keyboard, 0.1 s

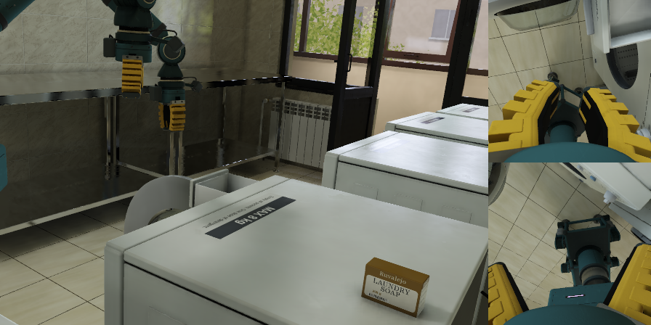R -213 142 985, 0 100 0, 16 0 -99, 87. L -173 264 1280, 6 100 -6, 57 -8 -81, 22. Camera 1252, 2 26 96, 100 -7 0

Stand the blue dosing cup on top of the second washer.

L> d22 f10 s3 q2 x2
